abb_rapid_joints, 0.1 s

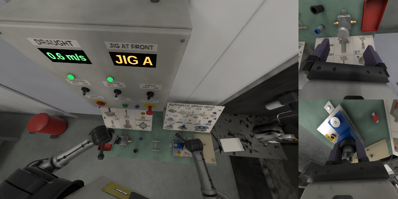R joints -7 23 -22 103 18 -87 127, 320 -236 98, 0 0 -100, 98 -20 0, 40. L joints -25 40 -18 141 26 -99 41, 196 265 245, 0 0 -100, 0 100 0, 94. Torso joints 516. Base. Camera 219 20 938, 41 14 -90, 32 -95 0
T_ROB_R: MoveAbsJ [-7.4,22.7,-22.5,103.1,17.8,-87.1,127.3], vmax, fine, tool0;
T_ROB_R: g_MoveTo 39.7;
T_ROB_L: MoveAbsJ [-25.4,40.3,-17.9,141.1,25.6,-99.5,41.3], vmax, fine, tool0;
T_ROB_L: g_MoveTo 94.0;
Set_torso [516.3];
Set_base [0.0,0.0,0.0];

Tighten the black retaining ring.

T_ROB_R: MoveAbsJ [-7.5,22.4,-22.2,103.1,17.6,-87.2,128.0], vmax, fine, tool0;
T_ROB_R: g_MoveTo 54.7;
